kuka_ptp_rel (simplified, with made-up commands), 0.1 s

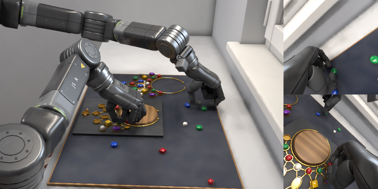R joints 78 25 -76 114 37 -94 75, 495 -30 31, 0 0 -100, 100 7 0, 1, tips 18 35 106, 18 57 108, 7 45 63, -10 42 56, -22 42 51. L joints 84 15 -71 59 44 -67 45, 715 92 19, 0 0 -100, -100 0 0, 7, tips 18 -31 107, 18 -62 108, 6 -43 74, -10 -41 66, -21 -39 59. Torso joints 184. Base. Camera 556 -702 491, -3 88 -48, 100 4 1

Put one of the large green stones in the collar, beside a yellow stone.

R: PTP_REL {A1 -0.49, A2 0.07, A3 -0.32, A4 -0.04, A5 -0.59, A6 0.36, A7 0.13}
R: GRIP(0.0)
L: PTP_REL {A1 -0.11, A2 -0.14, A3 -0.01, A4 -0.33, A5 -0.07, A6 0.25, A7 -0.09}
L: GRIP(9.4)
L: SET_thumb({thumb_x -1.0, thumb_y 1.3, thumb_z 0.4})
L: SET_index({index_x -0.5, index_y -1.0, index_z 0.0})
